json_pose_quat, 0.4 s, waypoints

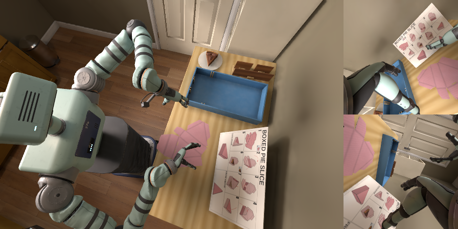R 557 -34 214, 89 2 -45, 7 98 18, 81, tips 13 -10 103, 18 89 104, 3 90 105. L 446 170 317, 0 0 -100, -100 0 0, 81, tips 13 10 103, 18 -89 104, 3 -90 105. Base. Camera 505 -107 971, -10 33 -94, 99 11 -6
{"right": {"position": [0.557, -0.034, 0.214], "rotation": [0.519, 0.078, 0.849, 0.058], "gripper": 0.081, "thumb": [0.013, -0.010, 0.103], "index": [0.018, 0.089, 0.104], "middle": [0.003, 0.090, 0.105]}, "left": {"position": [0.446, 0.170, 0.317], "rotation": [0.001, 0.707, -0.707, -0.001], "gripper": 0.081, "thumb": [0.013, 0.010, 0.103], "index": [0.018, -0.089, 0.104], "middle": [0.003, -0.090, 0.105]}, "base": [0.000, 0.000, 0.000]}

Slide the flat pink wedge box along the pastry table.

{"right": {"position": [0.494, -0.047, 0.137], "rotation": [0.179, 0.243, 0.952, 0.040]}}
